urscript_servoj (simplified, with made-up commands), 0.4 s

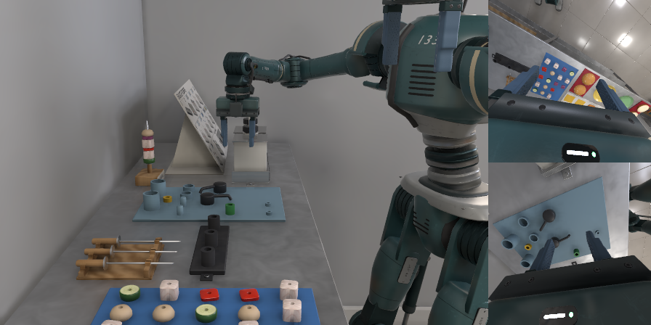R joints 62 62 -59 110 -100 100 156, 425 -309 1033, 0 0 -100, -92 40 0, 61. L joints 150 67 -116 105 120 -113 39, 351 348 1294, 0 0 -100, 0 100 0, 110. Torso joints 486. Base. Camera 763 942 1341, -26 -93 -27, -96 27 0
right: servoj([1.0774, 1.0891, -1.0255, 1.9142, -1.7479, 1.7401, 2.7271])
right: rq_move(113)
left: servoj([2.6099, 1.1627, -2.0220, 1.8299, 2.0899, -1.9665, 0.6838])
left: rq_move(0)
set_torso([0.486])
set_base([0.000, 0.000, 0.0000])

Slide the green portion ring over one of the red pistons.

right: servoj([1.0705, 0.8163, -1.1251, 1.7683, -1.8967, 1.6990, 2.6399])
set_base([0.000, 0.000, 0.0001])
